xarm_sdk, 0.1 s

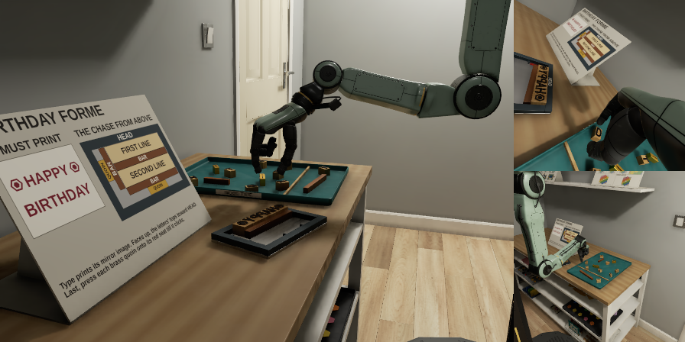R 492 236 79, 9 9 -99, 70 70 13, 22, tips 20 27 148, 20 85 150, 8 52 90, -13 49 79. Base. Camera -53 1205 349, 50 -83 -24, -86 -51 0
arm.set_servo_cartesian([491.5, 236.2, 78.6, 172.8, 0.0, 135.0])
arm.set_gripper_position(166)
arm.move_thumb(19.6, 27.0, 148.5)
arm.move_index(20.1, 84.6, 150.1)
arm.move_middle(7.9, 52.5, 89.5)
arm.move_ring(-13.4, 48.7, 79.3)
base.move(0.0, 0.0, 0.0)

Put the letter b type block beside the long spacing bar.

arm.set_servo_cartesian([508.4, 201.7, 77.2, 173.9, 0.1, 144.5])
arm.set_gripper_position(164)
arm.move_thumb(19.5, 27.2, 148.5)
arm.move_index(20.0, 84.7, 150.1)
arm.move_middle(7.7, 52.7, 89.6)
arm.move_ring(-13.3, 48.3, 80.0)
